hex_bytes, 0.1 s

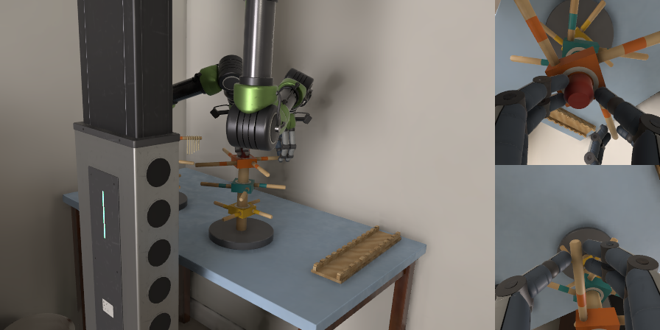R 121 337 1376, 0 100 0, 33 0 -94, 13, tips 0 -15 145, 12 14 146, -12 15 146. L 2 307 1314, 14 99 -2, 13 0 99, 29, tips 0 28 145, 12 -18 147, -12 -19 146. Base. Camera 582, 1 26 97, 100 -4 0

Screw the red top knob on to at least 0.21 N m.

800800800800800800E598008008008008008008008008007FC7FC7F78488039F3F0080077B7C080086C7D08008727D3800800800
